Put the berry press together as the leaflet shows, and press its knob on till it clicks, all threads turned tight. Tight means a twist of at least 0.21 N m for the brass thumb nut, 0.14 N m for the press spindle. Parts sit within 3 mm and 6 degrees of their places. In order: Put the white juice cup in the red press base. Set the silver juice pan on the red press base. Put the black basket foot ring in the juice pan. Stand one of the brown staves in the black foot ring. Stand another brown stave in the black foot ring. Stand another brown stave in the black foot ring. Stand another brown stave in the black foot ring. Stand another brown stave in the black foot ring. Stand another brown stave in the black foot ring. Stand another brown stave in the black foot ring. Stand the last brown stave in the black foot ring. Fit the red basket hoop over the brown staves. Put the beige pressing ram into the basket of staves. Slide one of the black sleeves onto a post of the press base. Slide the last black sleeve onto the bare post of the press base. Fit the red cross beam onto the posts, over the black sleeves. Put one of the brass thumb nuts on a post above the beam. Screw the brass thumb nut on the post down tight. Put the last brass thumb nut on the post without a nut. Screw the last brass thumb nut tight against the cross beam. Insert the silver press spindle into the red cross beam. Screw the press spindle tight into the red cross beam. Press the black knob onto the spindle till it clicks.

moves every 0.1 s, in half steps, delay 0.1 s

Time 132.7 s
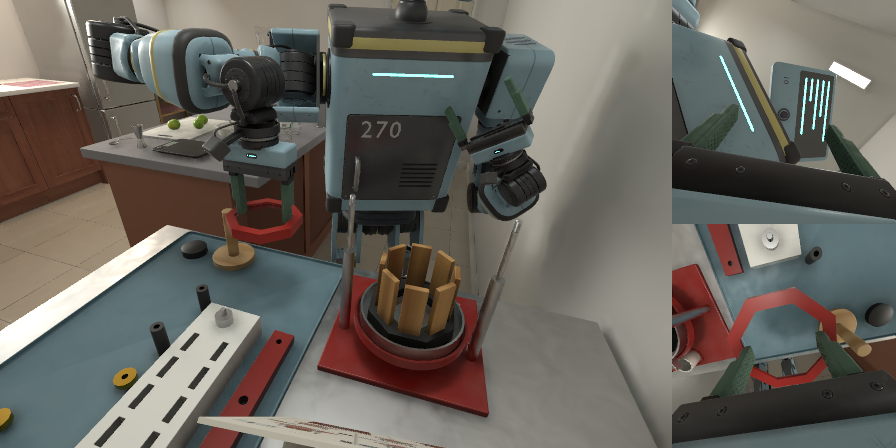C530 R475572378500600500405499530078e406512416 L571522420442420516564444447110e619605478

R598466494
R599466493
R600466488501498498500
R599468486e585462439
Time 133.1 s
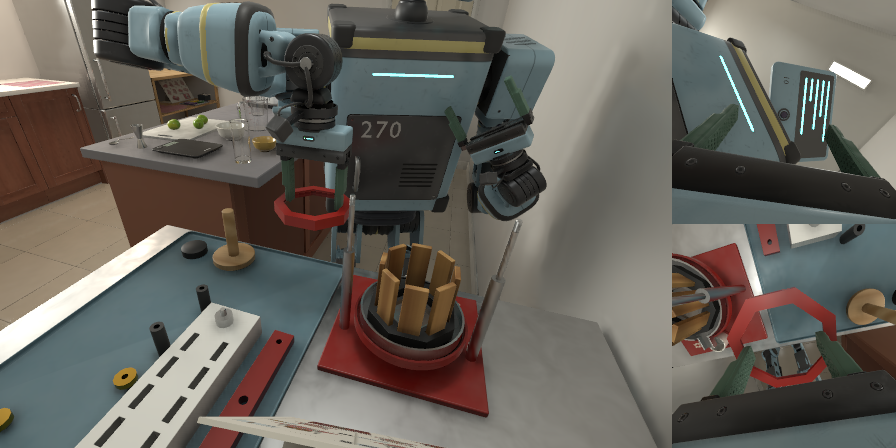C530 R497564377500600501405500530078e421503399 L571522420442420516564444447110e619605478

R598470477e592462447
R595474468
R589478452
R579490438
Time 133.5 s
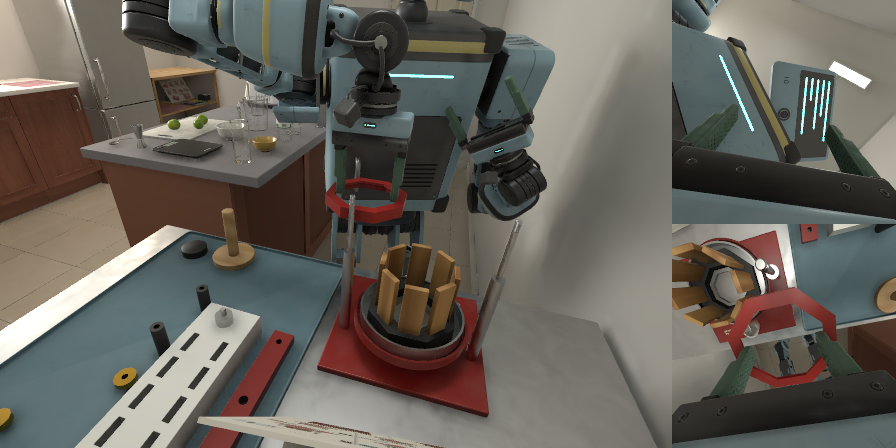C530 R519558371500600501404500530078e441496387 L571522421442420516564444447110e619605477

R561502421
R545512410498498499500
R532526411e554520478
R524536422
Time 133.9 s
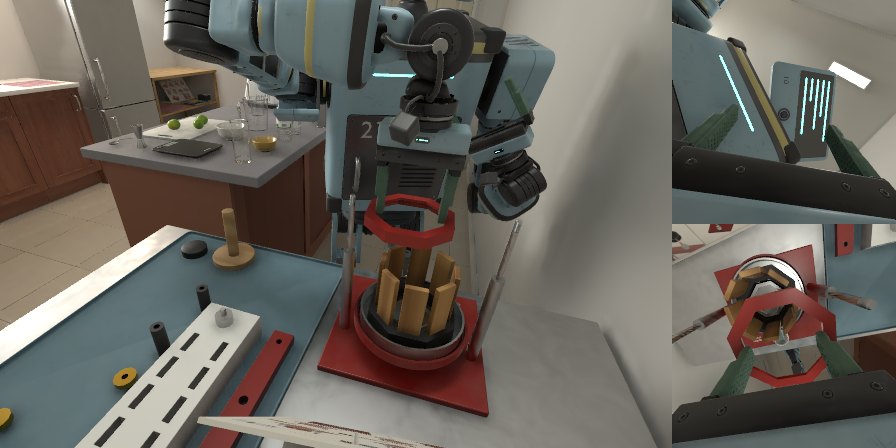C530 R532559354500600501404500529078e458498380 L571522420442420516564444447110e619605478

R511540452
R502534479
R499520494
R498508499
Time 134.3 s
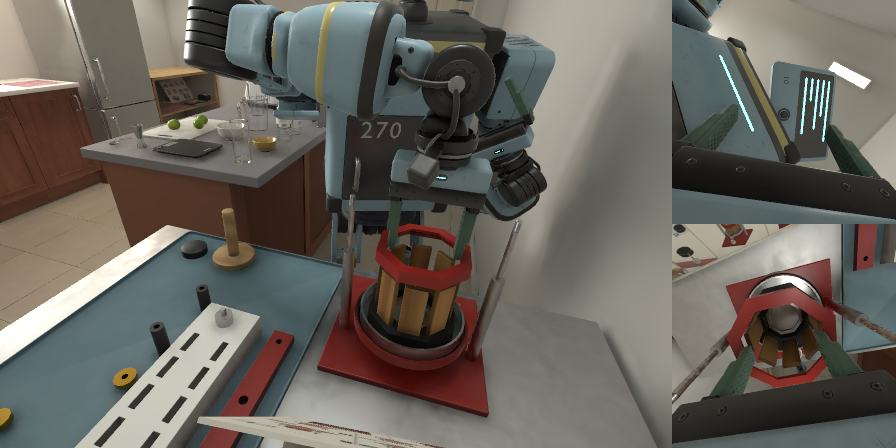C530 R535567345500600501404500529078e465503377 L571522420442420516564444447110e620605478

hold
hold
R499512502
R499524502
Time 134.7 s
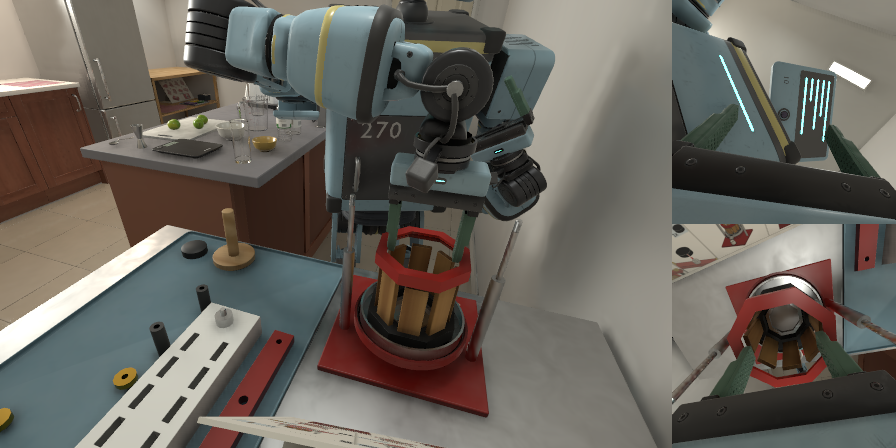C530 R535568345500600501404500529078e465504377 L571522420442420516564444447110e620605478

R499518502
hold
hold
hold
R500506500
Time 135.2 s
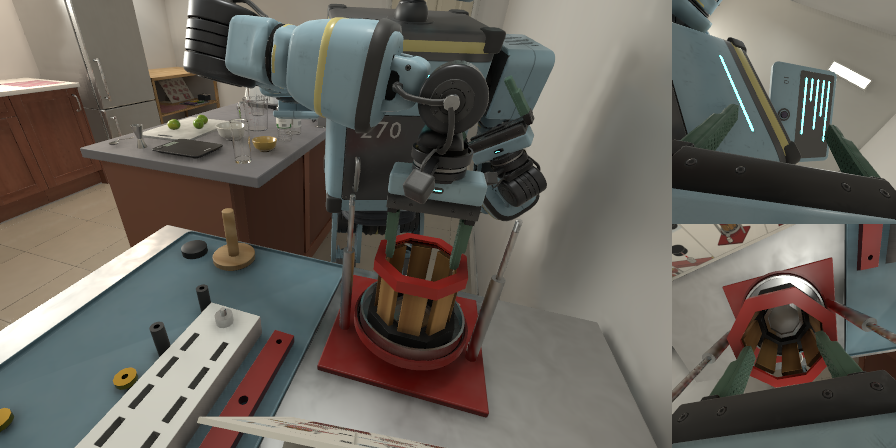C530 R535571345500600501404500529078e465505376 L571522420442420516564444447110e620605478

R500510500
R500508500
hold
hold
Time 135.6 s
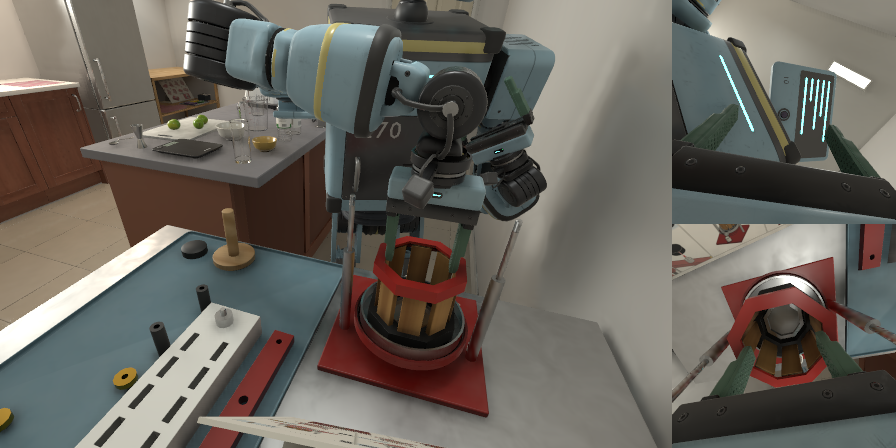C530 R535572345500600501404500529078e465506376 L571522420442420516564444447110e620605478

hold
R500500500500500500490
R500500500500500500490
R500500500500500500495
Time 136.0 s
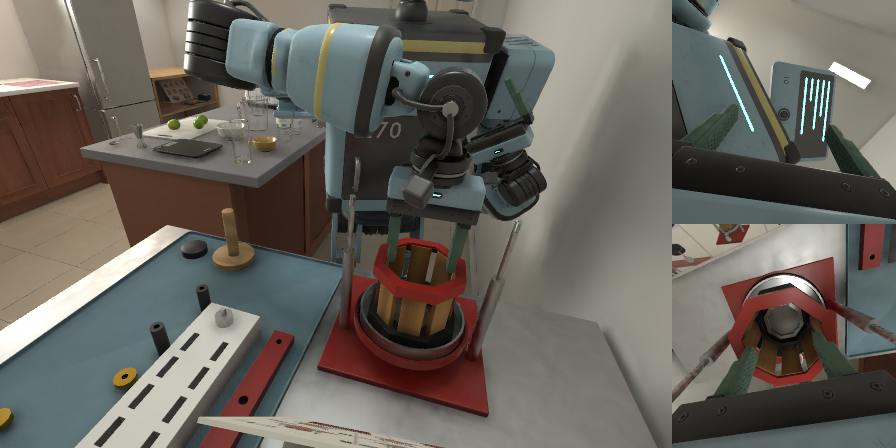C530 R535572345500600501404500529071e465506376 L571522420442420516564444447110e620605478

hold
R495484504
R488454514502500501500
R470438533504498501482e464464517
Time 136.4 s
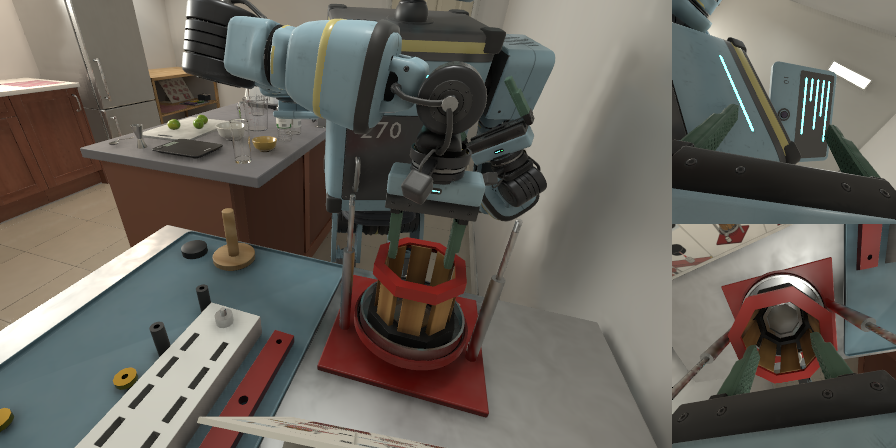C530 R534571346500600501404500529066e464506376 L571522420442420516564444447110e619605478

R448444554507498497500e436466526
R432456567509498497500e420478532
R426464573511496498500e414486538
R420478571511496498500e414496541
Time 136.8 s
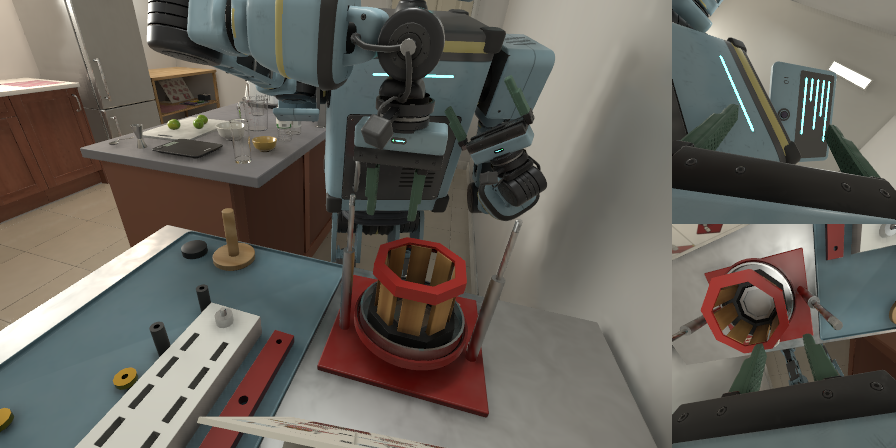C530 R522558358502600506404500527048e452499382 L571522421442420516564443447110e620605478

R416484566511496498500
R413490564511496498500
R408498561511498498500
R404504558511498498500
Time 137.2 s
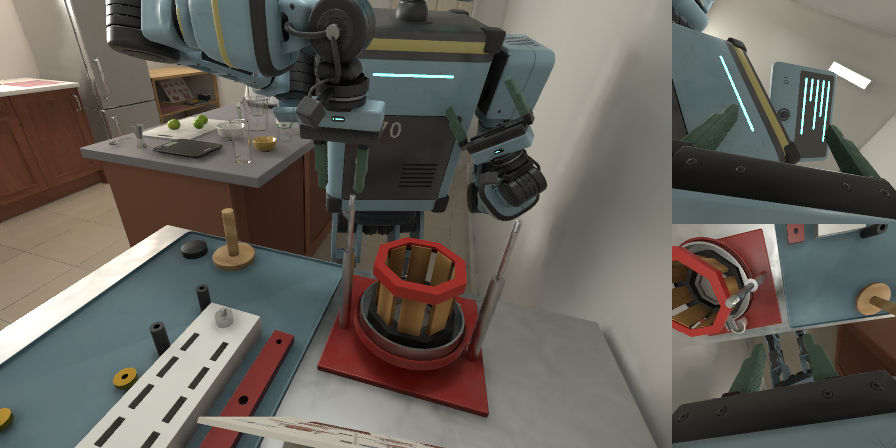C530 R503555372504599513403500524048e432500391 L571522420442420516564444447110e620605478

R405508554513496499500
R405512551511496498500e426528576
R405518551511496498500e429534582
R406522552511496498500e437540585
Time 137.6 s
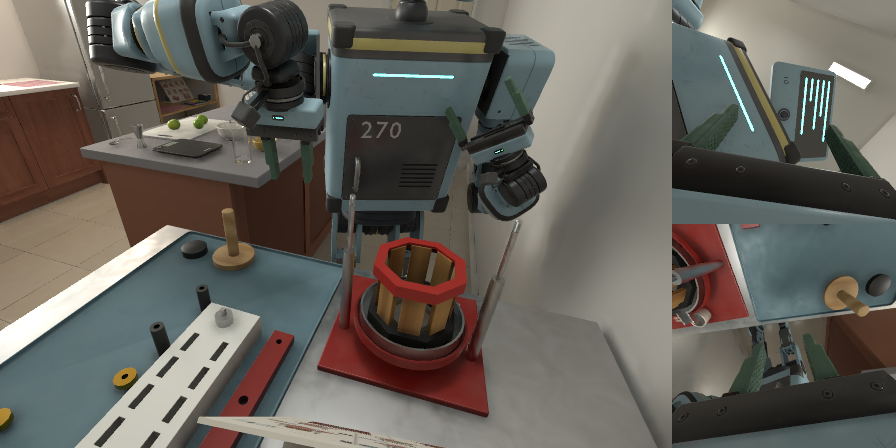C530 R482557384505598521402500522048e414506407 L571523420442420516564444447110e620605478

R408528549511496498500e446542586
R410536547513496499500e452544588
R412542547512498501500
R419548544509498501500
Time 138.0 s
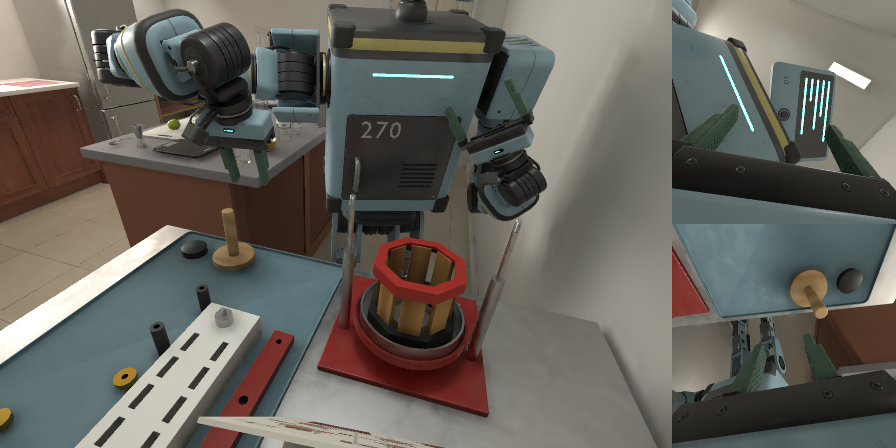C530 R462563395506595529402500519048e401515426 L571523420442420516564444447110e620605478

R430558539507496500500
R449556528506498499500
R475546512
R493532503
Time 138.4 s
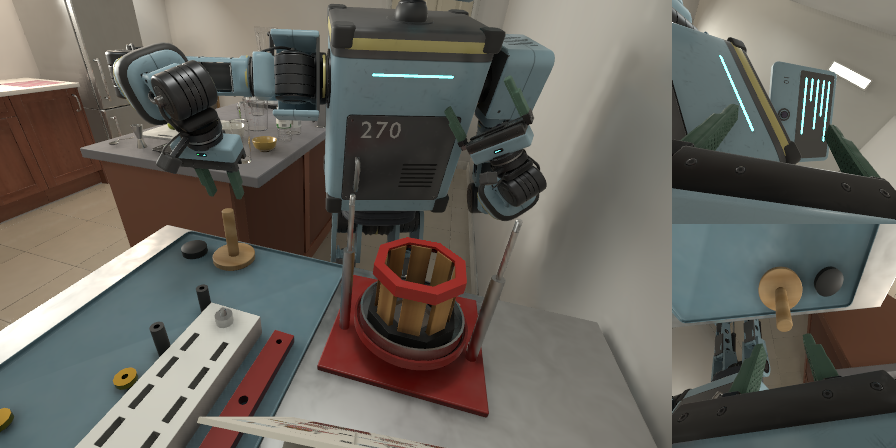C530 R449574402506594534402500518048e396523442 L571522421442420516564444447110e620605477

hold
R500502500
hold
hold
R501526498
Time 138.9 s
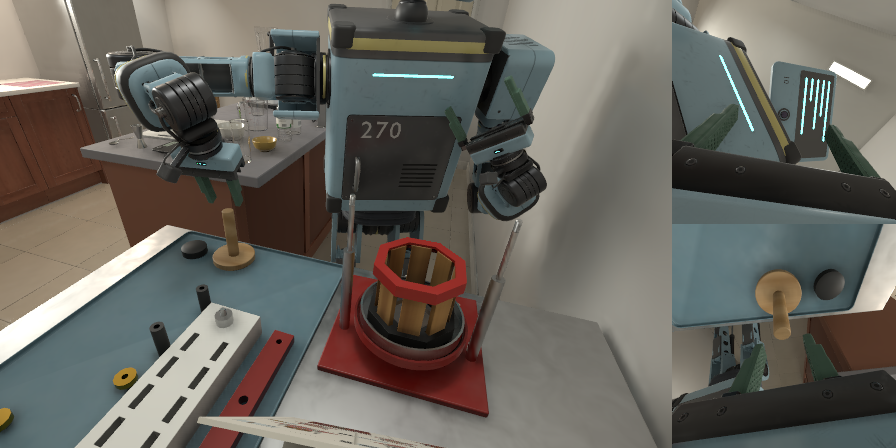C530 R448578403506594534402500518048e396524443 L571522420442420516564444447110e620605477

R501552498
R501554498
R498542499
R500524500
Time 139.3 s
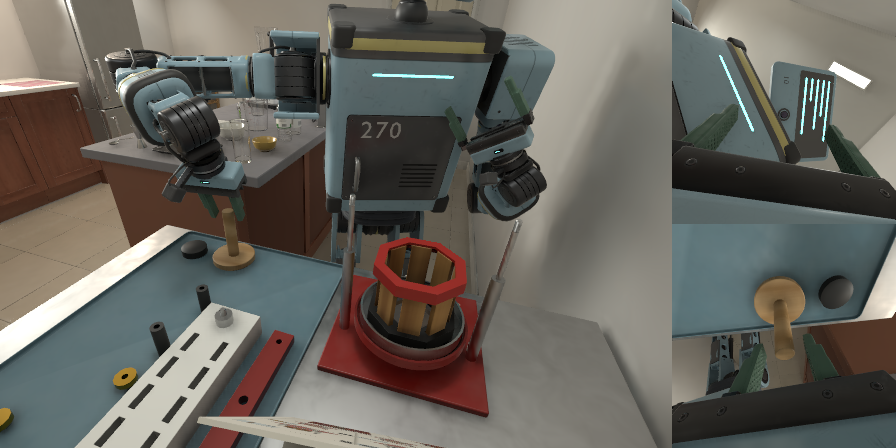C530 R448587402506594534402500518048e396525442 L571522420442420516564444447110e620605478

hold
hold
R500498500500500500466
hold
hold
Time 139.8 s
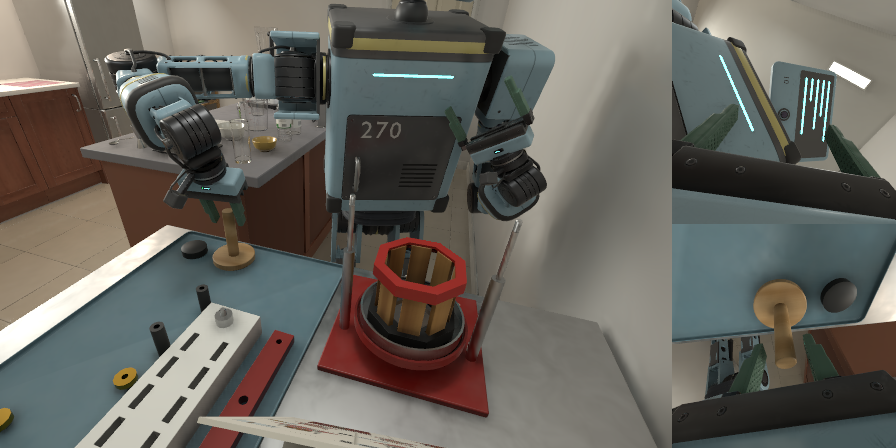C530 R448589402506594534402500518047e396525442 L571522420442420516564444447110e620605478

hold
hold
hold
R500494500
R501466498
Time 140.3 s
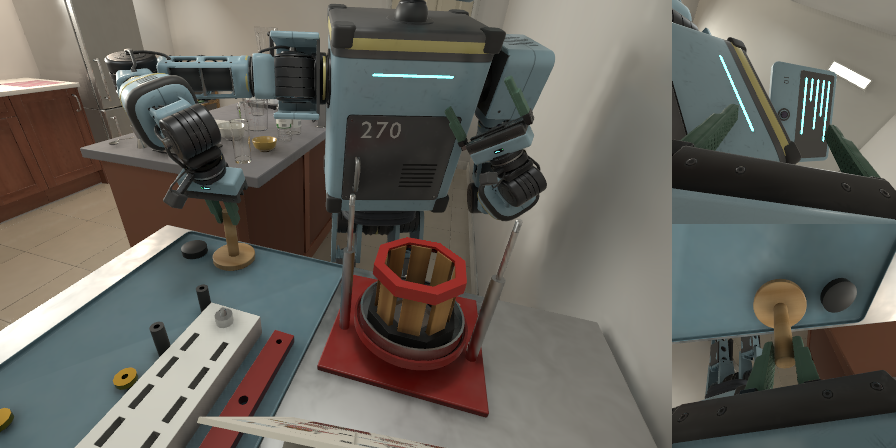C530 R448589402506594534402500518023e396525442 L571522420442420516564444447110e620605478

R508434496
R524414490500502500500
R544412482
R564424471502502501500e518462428
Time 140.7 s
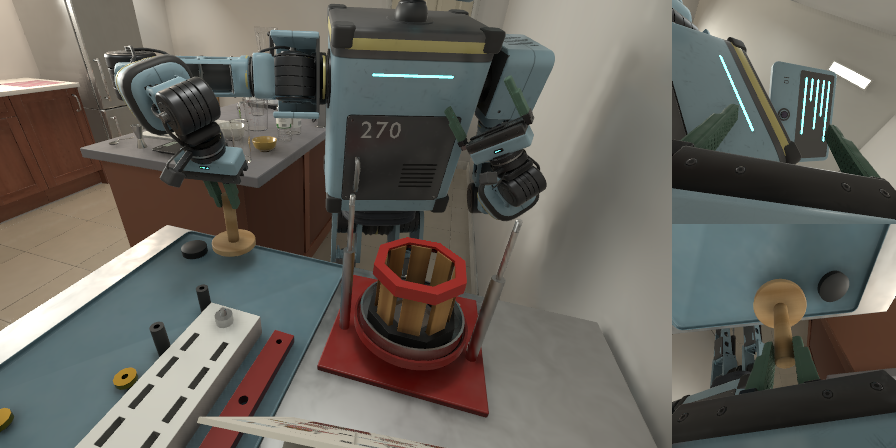C530 R449579402506594534402500518023e397523440 L571522420442420516564444447110e620605477

R578436464502504501500e527454414
R585448461500504500500e535454413
R589456462e547456411
R590460460498502499500e550460416
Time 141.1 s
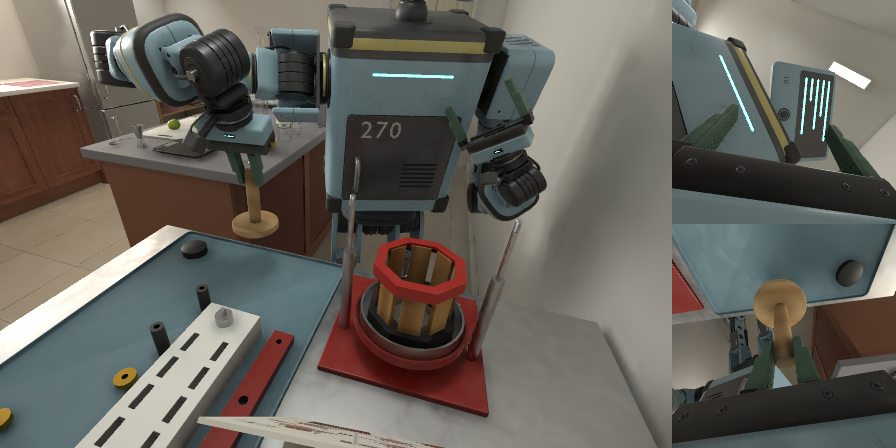C530 R467562394506594534402499521023e403514423 L571522420442420516564444447110e619605478

R592462461498504499500e557462420
R594462462501504498500e565460423
R593458464501504498500e569460431
R593460464e575462437
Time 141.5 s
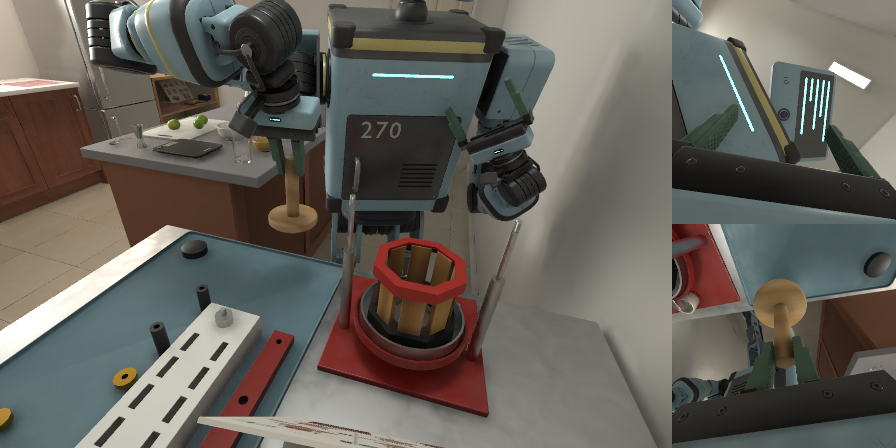C530 R487554385507594534403499523023e416505405 L571522420442420516564444447110e619605478

R590462460498502499500
R589466452500504500500
R584468444500504500500
R578472435
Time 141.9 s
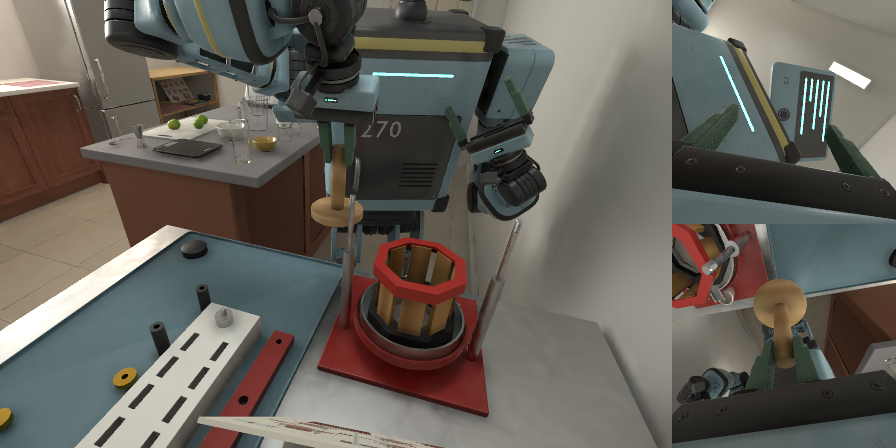C530 R507545376508594534403499525023e434498391 L571522420442420516564444447110e619605478

R572476426498502499500
R565480419500504500500e591490466
R560486415500504500500e592492471
R556496417
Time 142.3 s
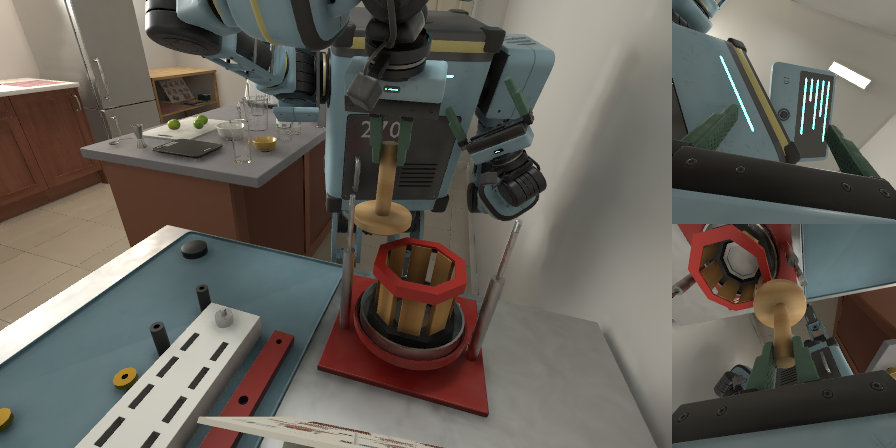C530 R524540360509594534404499527023e454495382 L571522420442420516564444447110e619605478

R548508426497502501500
R531520451
R512530479
R499522494
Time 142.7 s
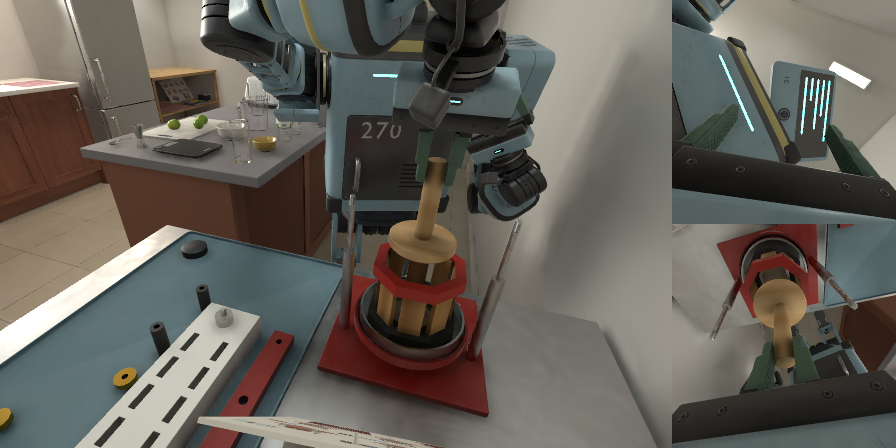C530 R534541346509594534404499529023e471497378 L571522420442420516564444447110e619605477

hold
hold
hold
R500510500
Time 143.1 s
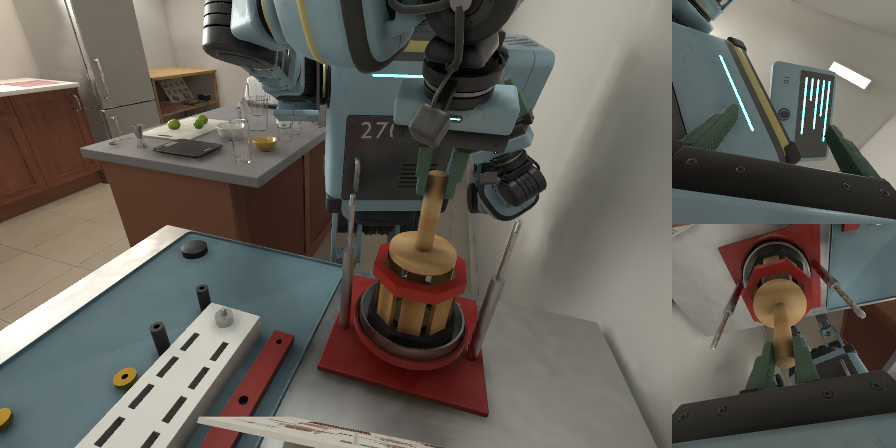C530 R534544345510594533404499529023e471499377 L571522420442420516564444447110e620605477

R500520500
R498520499
R500516500
R500510500
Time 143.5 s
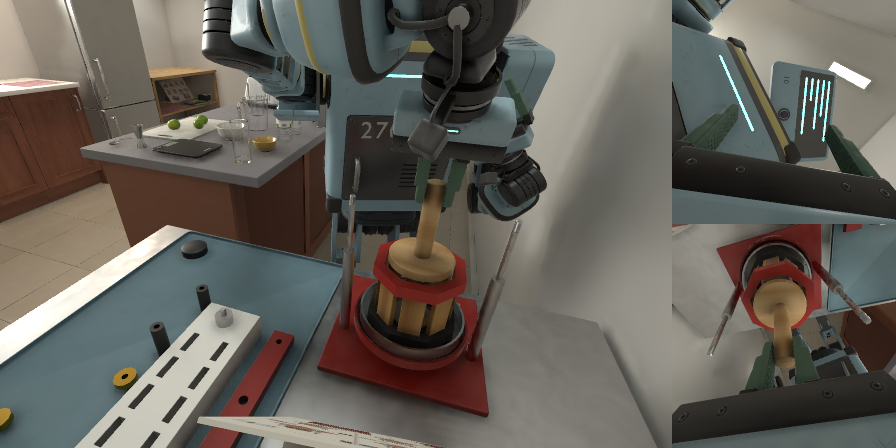C530 R535547345509594533404499529023e471500377 L571522420442420516564444447110e620605477

hold
hold
hold
R500528500
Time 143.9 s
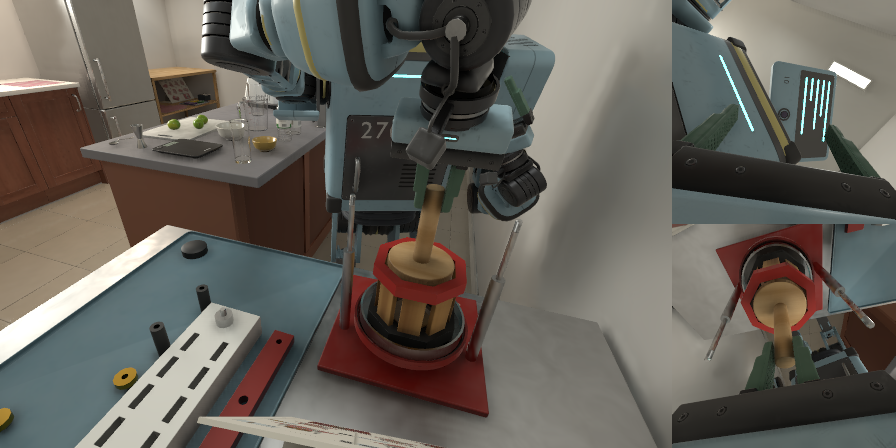C530 R534549345509594533404499529023e471501377 L571522420442420516564444447110e620605477

R500558500e493522495
R500574500e495530494
R500570500e495532494
R500558500e496528495
